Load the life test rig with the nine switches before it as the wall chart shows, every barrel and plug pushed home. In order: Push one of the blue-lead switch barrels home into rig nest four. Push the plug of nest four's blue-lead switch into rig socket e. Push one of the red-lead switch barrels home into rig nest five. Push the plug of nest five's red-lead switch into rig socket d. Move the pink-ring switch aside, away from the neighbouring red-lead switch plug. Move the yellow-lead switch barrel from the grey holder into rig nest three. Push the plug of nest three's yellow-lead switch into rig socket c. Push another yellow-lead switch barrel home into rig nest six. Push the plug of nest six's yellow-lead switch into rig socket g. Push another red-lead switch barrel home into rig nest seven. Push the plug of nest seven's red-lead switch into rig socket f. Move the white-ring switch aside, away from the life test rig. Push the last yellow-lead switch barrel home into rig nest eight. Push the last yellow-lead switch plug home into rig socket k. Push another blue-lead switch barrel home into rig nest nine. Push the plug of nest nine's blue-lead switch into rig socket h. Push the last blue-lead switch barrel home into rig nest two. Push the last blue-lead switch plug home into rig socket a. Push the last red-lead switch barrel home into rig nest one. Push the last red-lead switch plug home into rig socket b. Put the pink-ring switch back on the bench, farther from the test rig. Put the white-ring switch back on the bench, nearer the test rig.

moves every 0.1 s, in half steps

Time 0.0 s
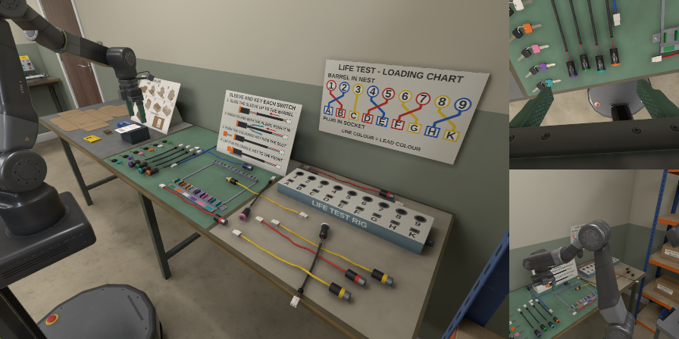C530 R380592514500600500568500427110e342487443

R500498498500500500460
R506500497500502500460
R516504496498508502460
R536512494497516506500
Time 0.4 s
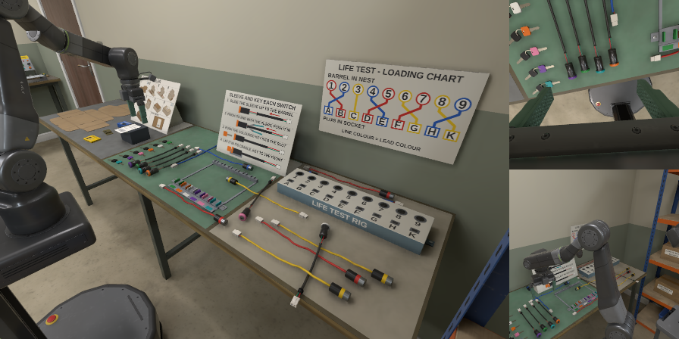C530 R382593514499600499565500424105e343488444

R557518492497526508500
R579526489495536511460
R595534488494544515463
R603542485494550517500
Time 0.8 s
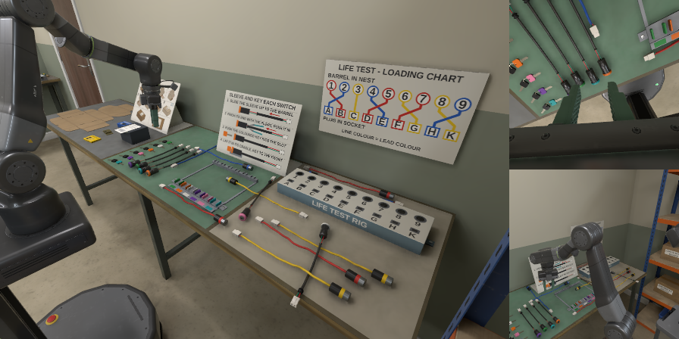C530 R400599512488599497541502409035e353492452

R603546483496552519500
R591546482498546518500
R575542484500538516500
R553530486499530510500
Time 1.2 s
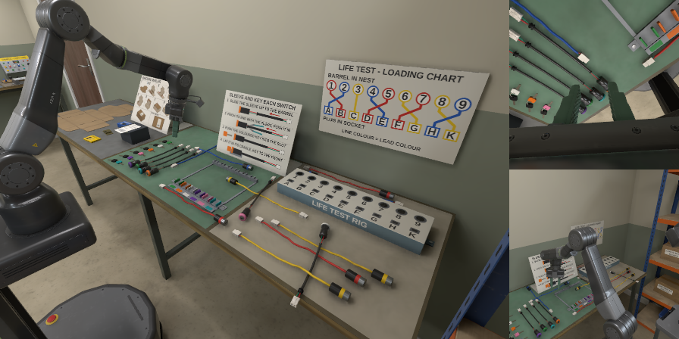C530 R418609509475597501509503400035e371501458

R533520490501520506500
R515510494500510504500
hold
hold
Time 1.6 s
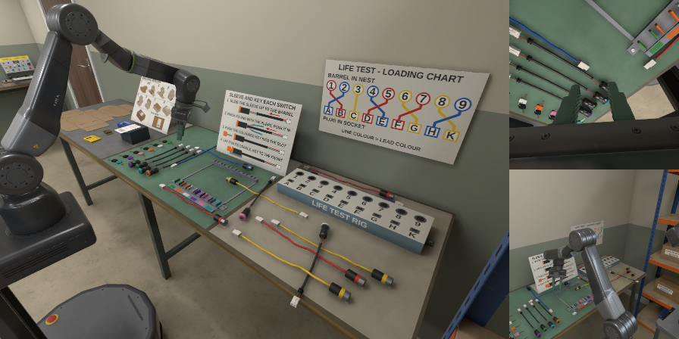C530 R422611508472596502502503400035e375504459

hold
hold
hold
R498498498
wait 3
B501498500
B503492501
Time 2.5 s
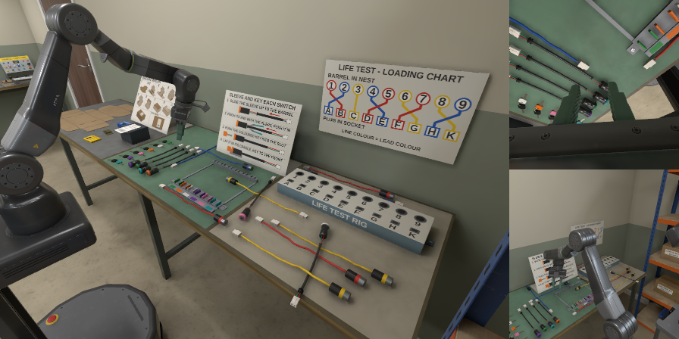C530 R422611508473596502502503400035e376504459

B507483503
R502498496 B511475504
B514467505
B517460506
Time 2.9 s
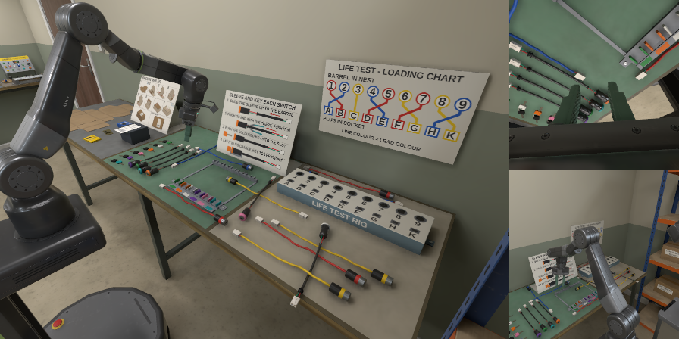C530 R432611504473596502504503400035e385504455

B519454507
B522448508
B524443509
B526440509
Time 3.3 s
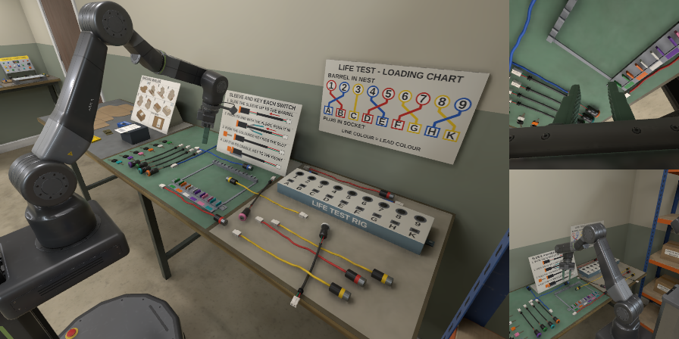C530 R452611497473596501506503400035e405504447

B526437509
B527435510
B528435510
B528436510
